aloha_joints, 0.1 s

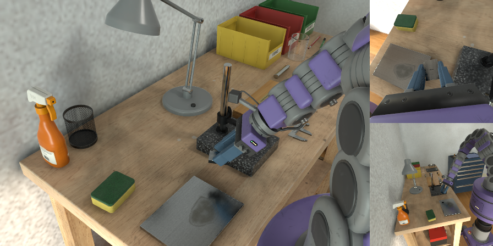R joints 56 14 24 35 20 2 46, 374 -227 95, 57 28 -77, 44 -90 1, 34. Torso joints 192. Camera 77 349 665, 46 -66 -60, -82 -58 1
[0.985, 0.246, 0.423, 0.603, 0.340, 0.038, 0.797, 0.36, 0.192]

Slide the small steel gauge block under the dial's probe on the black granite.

[1.145, 0.248, 0.415, 0.611, 0.329, 0.035, 0.781, 0.00, 0.192]
